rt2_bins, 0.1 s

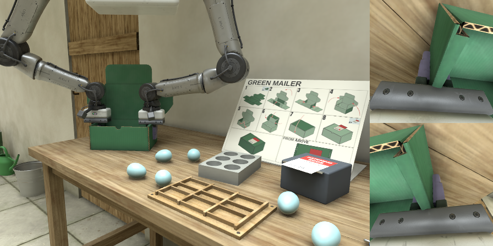R -74 -169 45, 0 0 -100, -16 -99 0, 9. L -37 48 42, 0 1 -100, -16 -99 -1, 9. Base. Camera 1044 96 291, -98 7 -18, 8 100 0

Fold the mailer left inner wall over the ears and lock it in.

0 128 128 126 128 128 128 235 128 128 128 128 128 128 237 128 128 128
